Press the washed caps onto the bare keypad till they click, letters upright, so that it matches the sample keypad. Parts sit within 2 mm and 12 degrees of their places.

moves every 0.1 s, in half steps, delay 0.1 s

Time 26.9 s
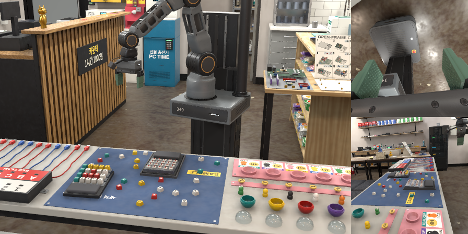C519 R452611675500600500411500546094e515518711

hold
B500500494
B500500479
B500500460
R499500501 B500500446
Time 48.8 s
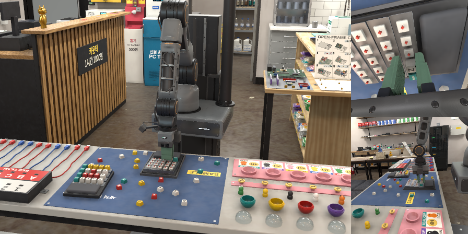C519 R494660596500600500519500598020e501531626

R497522480
R499536493
R500530500
hold
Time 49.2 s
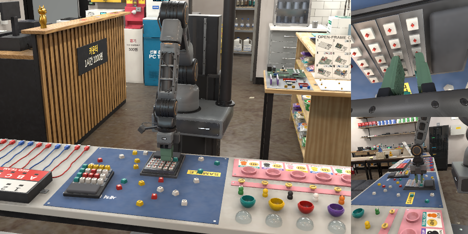C519 R493661593501600500518500598021e500532624

hold
R500496500
R501470496497496503505
R513464484497470503500
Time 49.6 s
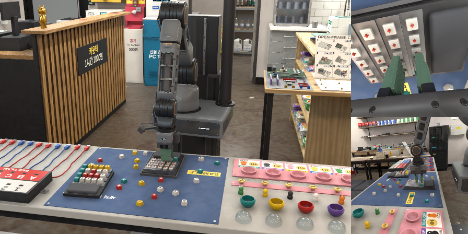C519 R493660593501600501519498598020e500532624

R527476470499440501500
R540492455499414501500
R545498449500400500500
R547498448500394500500
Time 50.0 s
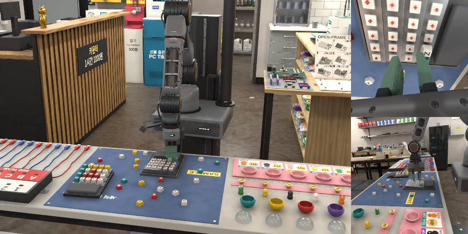C519 R498655587500600500481500598026e504530626

R547500445500394500500
R547500448500394500500
R547502448500392500500
R548500446499392499500
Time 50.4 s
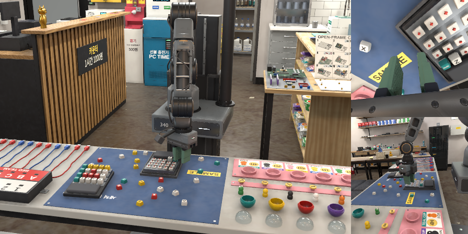C519 R508655576500600501418499558026e510534621

R547502448500396500500
R540514455500410500500
R530526465500430500500
R516520482499460499500
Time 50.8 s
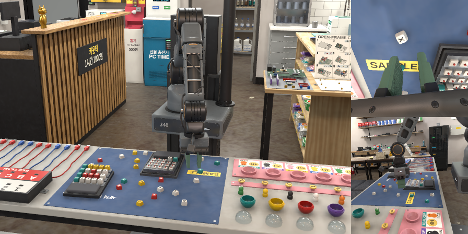C519 R517656566499600500401499488026e515539616

R506508494
hold
hold
R496524499500500500500
